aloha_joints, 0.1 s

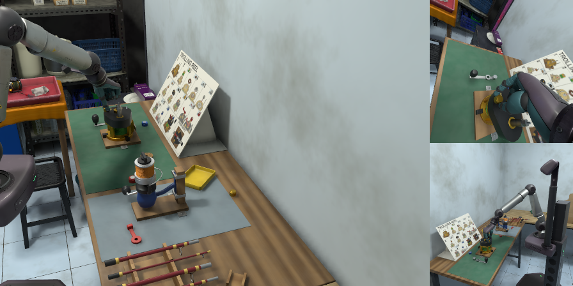R joints -27 20 32 104 4 23 -24, 324 438 129, 1 0 -100, 28 96 1, 0, tips 3 37 124, 28 57 126, 6 44 69, -10 41 63, -21 41 57. Torso joints 575. Base. Camera 639 -1053 794, 5 88 -48, 100 -5 3
[-0.463, 0.356, 0.555, 1.817, 0.073, 0.399, -0.422, 0.00, 0.003, 0.037, 0.124, 0.028, 0.057, 0.126, 0.006, 0.044, 0.069, -0.010, 0.041, 0.063, -0.021, 0.041, 0.057, 0.575, 0.000, 0.000, 0.000]

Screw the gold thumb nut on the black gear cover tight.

[-0.462, 0.356, 0.556, 1.817, 0.073, 0.399, -0.422, 0.00, 0.014, 0.045, 0.123, 0.022, 0.047, 0.123, 0.006, 0.044, 0.068, -0.010, 0.041, 0.062, -0.021, 0.041, 0.056, 0.575, 0.000, 0.000, 0.000]
